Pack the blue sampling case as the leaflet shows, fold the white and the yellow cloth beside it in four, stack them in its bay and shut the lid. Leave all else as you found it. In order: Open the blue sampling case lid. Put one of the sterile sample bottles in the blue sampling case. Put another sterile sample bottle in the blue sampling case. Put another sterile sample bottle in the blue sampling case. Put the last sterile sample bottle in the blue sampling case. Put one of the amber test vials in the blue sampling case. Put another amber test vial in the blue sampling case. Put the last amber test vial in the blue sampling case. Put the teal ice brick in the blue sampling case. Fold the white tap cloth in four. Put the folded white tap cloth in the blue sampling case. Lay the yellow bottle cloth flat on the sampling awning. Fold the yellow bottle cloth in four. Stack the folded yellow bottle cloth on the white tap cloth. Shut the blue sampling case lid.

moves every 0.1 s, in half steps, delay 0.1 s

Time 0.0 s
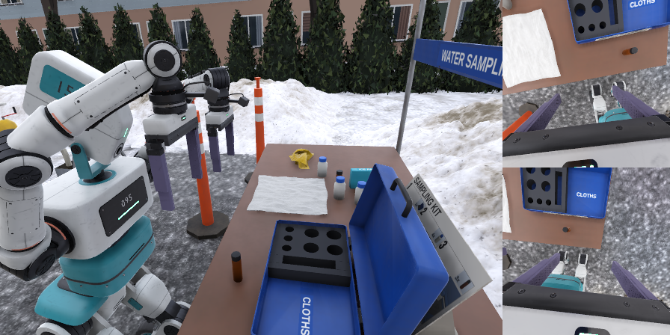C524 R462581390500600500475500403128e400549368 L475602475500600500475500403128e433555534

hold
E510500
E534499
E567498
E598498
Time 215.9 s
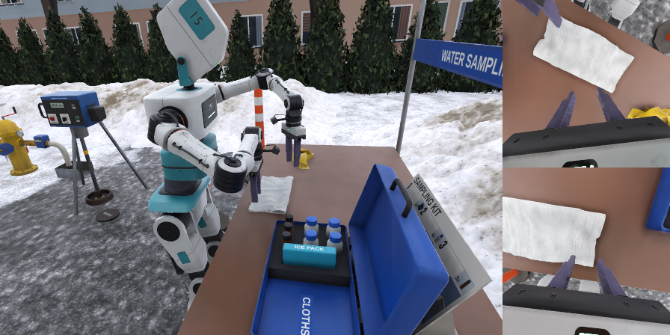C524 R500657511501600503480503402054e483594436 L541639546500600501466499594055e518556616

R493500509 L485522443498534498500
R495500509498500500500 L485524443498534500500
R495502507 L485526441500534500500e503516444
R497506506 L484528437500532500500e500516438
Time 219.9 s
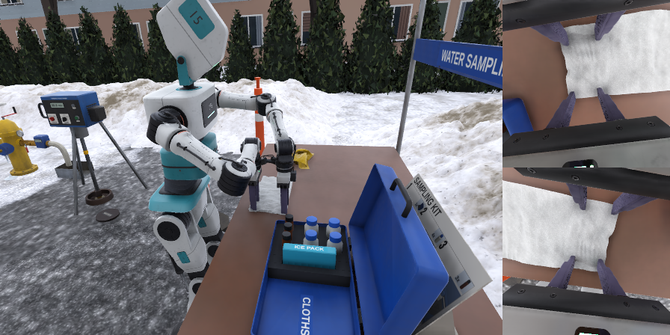C524 R498671517500600500480500402054e485601443 L529671509501600499520501598055e516578579

hold
R502506500
hold
hold
R500504500500500500494 L500508500500500500494
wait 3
R500504500500500502494 L500506502502500500494
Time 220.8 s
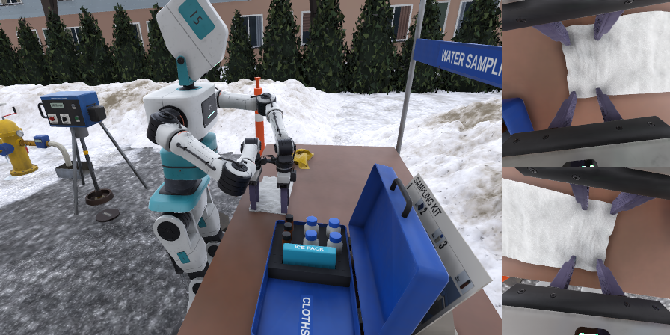C524 R498671517500600500480500402048e485601443 L529671508501600499520501598049e516578579

R502504500500500502494
R502506500500500500494 L500508502500500500494
R500506500500500500494
R500504498500500500494 L500508502502500500494
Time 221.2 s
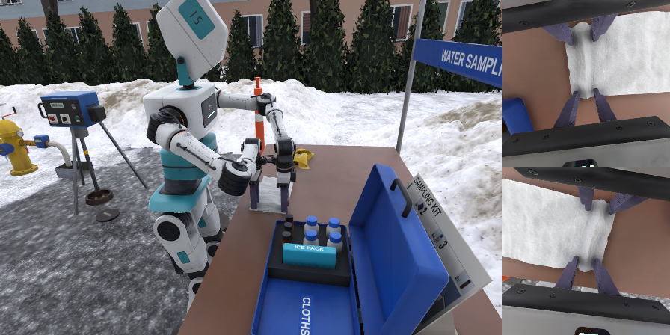C524 R498671517500600500480500402036e485601443 L529671508501600499520501598037e516578579

R500506498500500500494 L500510502
R500506498500500500494 L498510502502500502494
R500506500500500500494
R500506500500500500494 L500508504500500500494
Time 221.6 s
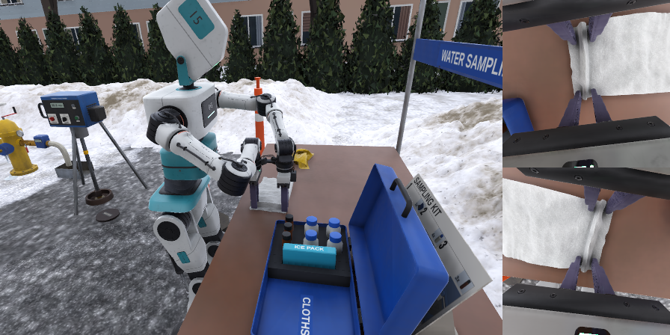C524 R498671517500600500481500402025e485601443 L529671508500600499520501598025e516579578

R500506498500500500494
R500504498500500500494 L500510504502500500494
R500506498500500500494
R502506500500500502494 L500508502502500500495
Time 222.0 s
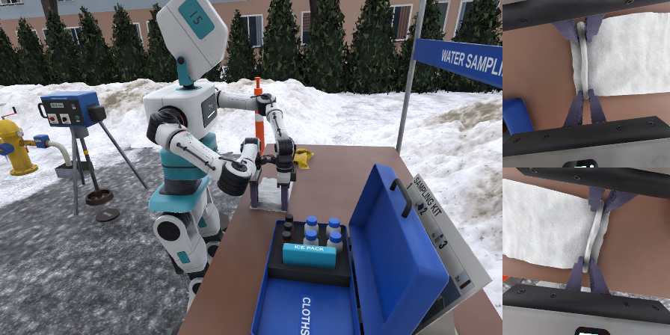C524 R498671517500600500481500402013e485601443 L529671508500600499519501598015e516579579

hold
R500506500500500500496 L500510502500500500497
hold
R500504498 L500510502500500500497
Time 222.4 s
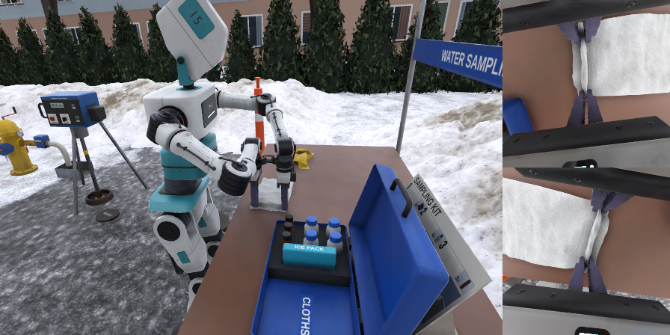C524 R498671517500600500481500402010e485601443 L529671508501600499519501598007e516578579

hold
R500506500500500500497 L500508502
hold
R500506500500500500497 L500508502502500500497
R500506500500500500497
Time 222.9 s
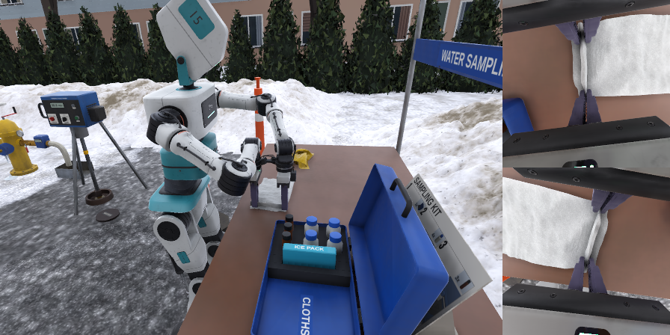C524 R498671517500600500481500402010e485601443 L529671509500600499519501598003e516578579

R500506498500500502497
R500506498500500502497 L500510500500500500504
R500504500500500500497
R500506500500500500497
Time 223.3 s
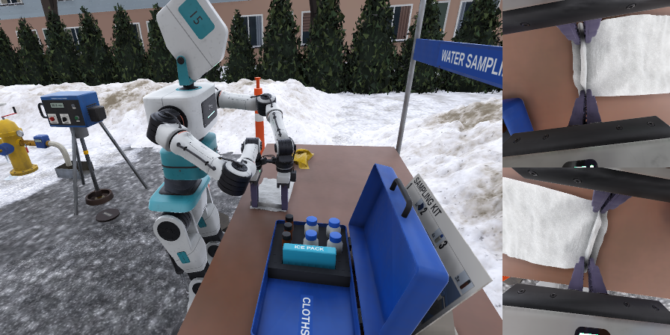C524 R498671517499600500480500402010e485601443 L529671509500600499519500598003e516578579

R500506500500500500497 L500508502
hold
R500506498500500500497
L500510502
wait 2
R500500502 L500504504
R501492506 L501496508
R503482512502500500497 L503484514502502502500
